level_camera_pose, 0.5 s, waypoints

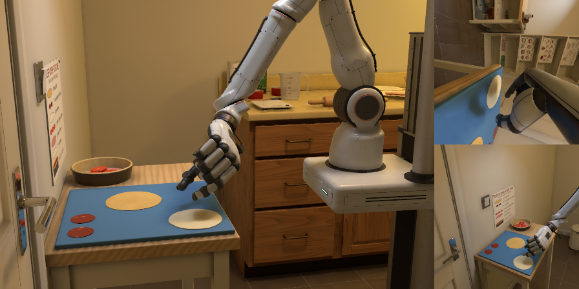R -64 381 1135, -71 57 -42, 51 1 -86, 32, tips 21 29 176, 22 104 178, 9 61 105, -14 58 93, -31 56 84. Base. Camera 451, 0 23 97, 100 1 0
R484595534429557458551501414032t500500500i500500500m500500500r500500500l500500500 B500500500

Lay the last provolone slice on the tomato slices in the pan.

R485596532430557457553501415032
